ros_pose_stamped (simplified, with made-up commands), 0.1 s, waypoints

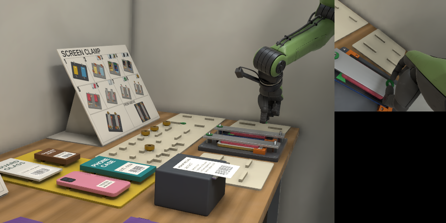R 73 -351 62, 1 1 -100, -76 -65 -1, 6, tips 18 32 106, 18 62 107, 7 45 64, -11 42 57. Base. Camera 902 616 345, -45 -87 -20, -89 45 4
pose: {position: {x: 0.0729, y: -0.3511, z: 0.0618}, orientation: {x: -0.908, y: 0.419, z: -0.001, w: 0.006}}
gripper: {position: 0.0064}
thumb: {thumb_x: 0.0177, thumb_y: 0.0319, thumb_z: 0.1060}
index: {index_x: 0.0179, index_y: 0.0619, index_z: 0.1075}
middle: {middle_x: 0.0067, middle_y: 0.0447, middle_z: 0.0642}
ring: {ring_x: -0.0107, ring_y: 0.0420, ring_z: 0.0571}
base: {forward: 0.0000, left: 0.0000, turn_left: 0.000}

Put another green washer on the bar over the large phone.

pose: {position: {x: 0.0441, y: -0.3240, z: 0.0607}, orientation: {x: -0.883, y: 0.470, z: 0.003, w: 0.007}}
gripper: {position: 0.0000}
thumb: {thumb_x: 0.0178, thumb_y: 0.0349, thumb_z: 0.1046}
index: {index_x: 0.0189, index_y: 0.0583, index_z: 0.1062}
middle: {middle_x: 0.0067, middle_y: 0.0448, middle_z: 0.0642}
ring: {ring_x: -0.0107, ring_y: 0.0421, ring_z: 0.0570}
